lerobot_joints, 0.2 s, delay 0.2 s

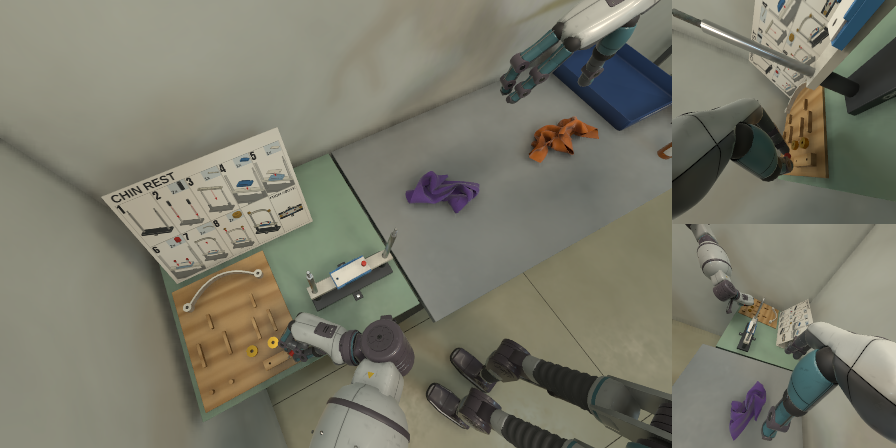R joints 86 82 -46 126 106 -72 -9, 514 -308 435, 0 0 -100, 59 81 0, 119, tips 21 -14 152, 30 130 154, 6 130 155. L joints 77 58 -94 124 -1 -99 73, 597 337 75, 14 61 -78, -96 -9 -25, 0, tips 21 -42 154, 25 -70 156, 9 -55 84. Torso joints 505. Base. Camera 501 276 837, 28 -29 -91, -75 -66 -2
{"right_j1.pos": 86.1, "right_j2.pos": 82.2, "right_j3.pos": -46.2, "right_j4.pos": 126.5, "right_j5.pos": 106.0, "right_j6.pos": -71.9, "right_j7.pos": -9.1, "right_grip.pos": 100, "right_thumb_x.pos": 21.4, "right_thumb_y.pos": -13.6, "right_thumb_z.pos": 151.9, "right_index_x.pos": 29.9, "right_index_y.pos": 129.6, "right_index_z.pos": 153.6, "right_middle_x.pos": 5.8, "right_middle_y.pos": 130.3, "right_middle_z.pos": 154.5, "left_j1.pos": 76.5, "left_j2.pos": 57.8, "left_j3.pos": -94.0, "left_j4.pos": 124.1, "left_j5.pos": -0.7, "left_j6.pos": -99.2, "left_j7.pos": 72.5, "left_grip.pos": 0, "left_thumb_x.pos": 20.9, "left_thumb_y.pos": -42.3, "left_thumb_z.pos": 153.7, "left_index_x.pos": 24.6, "left_index_y.pos": -70.5, "left_index_z.pos": 155.8, "left_middle_x.pos": 8.9, "left_middle_y.pos": -54.5, "left_middle_z.pos": 83.6, "t1.pos": 505.1, "forward.pos": 0.0, "left.pos": 0.0, "turn_left.pos": 0.0}

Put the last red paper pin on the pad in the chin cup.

{"right_j1.pos": 85.9, "right_j2.pos": 82.2, "right_j3.pos": -46.3, "right_j4.pos": 126.5, "right_j5.pos": 105.8, "right_j6.pos": -71.8, "right_j7.pos": -9.1, "right_grip.pos": 100, "right_thumb_x.pos": 21.2, "right_thumb_y.pos": -13.5, "right_thumb_z.pos": 151.9, "right_index_x.pos": 30.0, "right_index_y.pos": 129.5, "right_index_z.pos": 153.6, "right_middle_x.pos": 5.7, "right_middle_y.pos": 130.2, "right_middle_z.pos": 154.5, "left_j1.pos": 73.4, "left_j2.pos": 59.8, "left_j3.pos": -89.0, "left_j4.pos": 128.2, "left_j5.pos": 2.2, "left_j6.pos": -100.0, "left_j7.pos": 87.2, "left_grip.pos": 0, "left_thumb_x.pos": 22.4, "left_thumb_y.pos": -48.1, "left_thumb_z.pos": 152.4, "left_index_x.pos": 25.3, "left_index_y.pos": -65.8, "left_index_z.pos": 154.6, "left_middle_x.pos": 8.9, "left_middle_y.pos": -54.7, "left_middle_z.pos": 84.1, "t1.pos": 506.3, "forward.pos": -0.1, "left.pos": -0.1, "turn_left.pos": 0.0}
